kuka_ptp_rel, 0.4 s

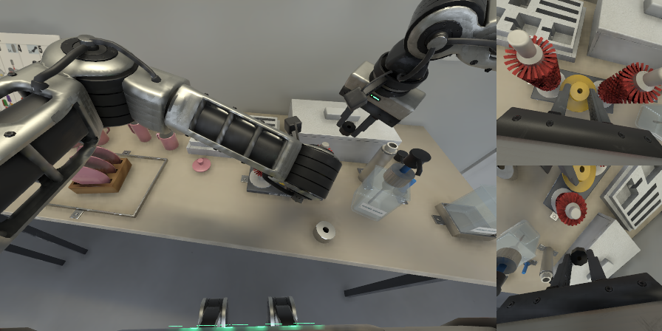R joints 108 60 -98 119 -94 83 -75, 441 -236 186, 31 -1 -95, 68 70 21, 29. L joints 93 -5 -106 107 -130 85 110, 392 -107 85, 62 -10 -78, -15 -99 0, 33. Torso joints 417. Base. Head -1 50. Camera 117 -1 436, 64 -1 -76, -2 -100 0

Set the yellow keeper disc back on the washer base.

R: GRIP(14.7)
L: PTP_REL {A1 -1.29, A2 0.07, A3 -1.15, A4 -2.96, A5 -1.29, A6 -2.27, A7 -1.57}
L: GRIP(0.2)
